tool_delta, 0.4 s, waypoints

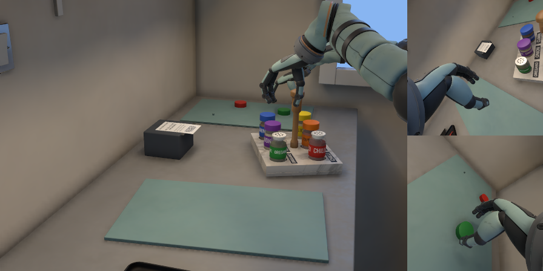R 281 471 1627, 0 100 0, -86 0 52, 58, tips 13 4 104, 20 75 105, 5 75 105. L 174 291 1015, -1 100 1, 85 1 -53, 47, tips 13 -10 104, 20 -69 105, 6 -69 106. Base. Camera 530, 0 35 94, 100 1 0

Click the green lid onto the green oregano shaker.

R487502505500500503499t500500500i500500500m500500500 L500500500500500500501t500500500i500500500m500500500 B500500500
